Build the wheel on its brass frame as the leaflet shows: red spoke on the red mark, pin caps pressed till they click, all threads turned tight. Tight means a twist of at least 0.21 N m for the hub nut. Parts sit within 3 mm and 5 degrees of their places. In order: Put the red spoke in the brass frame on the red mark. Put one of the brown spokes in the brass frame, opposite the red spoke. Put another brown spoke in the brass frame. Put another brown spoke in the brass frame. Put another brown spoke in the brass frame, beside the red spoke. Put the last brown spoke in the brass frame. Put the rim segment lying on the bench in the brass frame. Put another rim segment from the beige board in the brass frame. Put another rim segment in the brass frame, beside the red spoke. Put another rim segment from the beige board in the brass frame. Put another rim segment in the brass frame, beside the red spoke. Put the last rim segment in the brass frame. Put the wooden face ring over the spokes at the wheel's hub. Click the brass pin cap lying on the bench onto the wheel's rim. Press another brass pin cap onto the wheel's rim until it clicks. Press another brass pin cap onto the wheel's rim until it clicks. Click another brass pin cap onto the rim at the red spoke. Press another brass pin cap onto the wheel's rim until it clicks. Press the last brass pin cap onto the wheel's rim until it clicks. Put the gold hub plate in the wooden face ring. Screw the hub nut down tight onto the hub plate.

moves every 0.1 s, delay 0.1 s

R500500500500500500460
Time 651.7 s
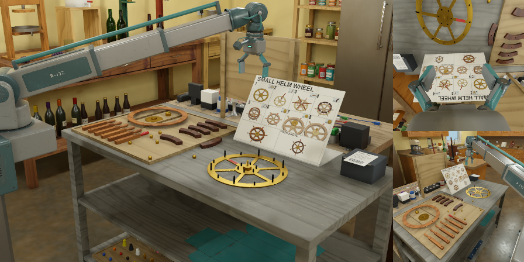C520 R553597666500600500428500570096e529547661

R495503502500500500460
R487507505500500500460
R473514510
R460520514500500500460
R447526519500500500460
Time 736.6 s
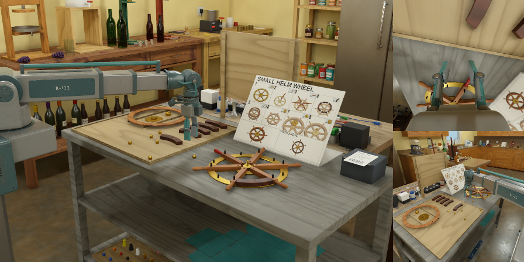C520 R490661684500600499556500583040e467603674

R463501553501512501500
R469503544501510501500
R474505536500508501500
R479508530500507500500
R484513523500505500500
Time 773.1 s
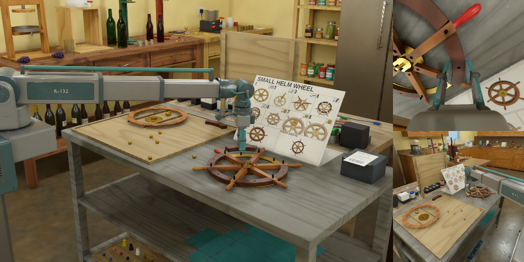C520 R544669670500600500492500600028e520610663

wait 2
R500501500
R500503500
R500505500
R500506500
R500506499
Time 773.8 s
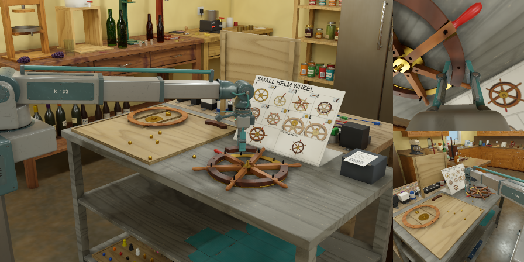C520 R544670670500600500492500600028e520611663

R500506498
R500506498
R500507499
R500507500
R500507500
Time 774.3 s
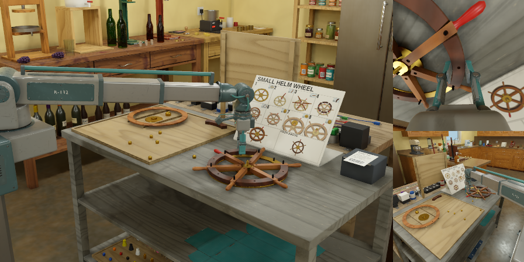C520 R544673669500600500492500600028e520614663

R500505500
hold
hold
R500501500499500500512
hold
hold
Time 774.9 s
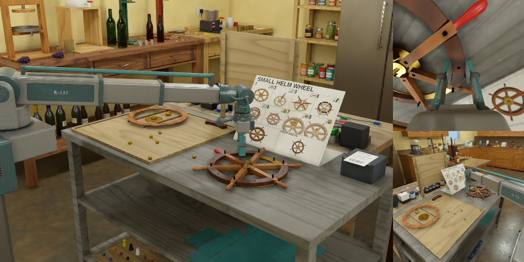C520 R544674669500600500492500600028e520615663

hold
hold
hold
R500499500
R500491500
R500481501
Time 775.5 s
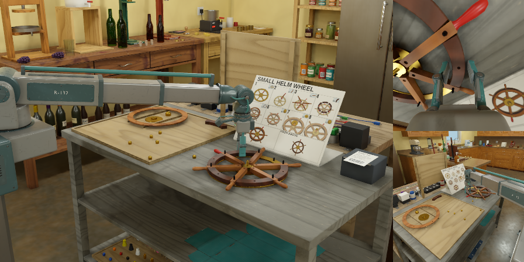C520 R544674669500600499492501600040e520614663

R497472507500501500500
R492468515500504500500
R483472532500509500500
R474480549500514500500
R468489563500518500500
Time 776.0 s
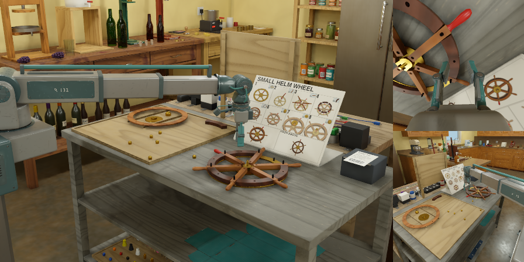C520 R541663676500600500499500600040e515604671

R465495571500521500500
R467499575501522500500
R471500578501523500500
R477500581501523500500
R483500583500523501500
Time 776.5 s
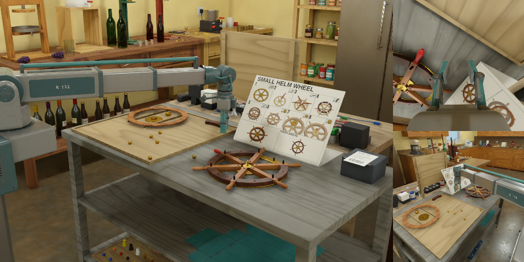C520 R528661703500600500527500596040e505603693

R490500583500522501500
R496501582500521500500
R500501574501519500500
R501502564501517500500
R502504552501514500500
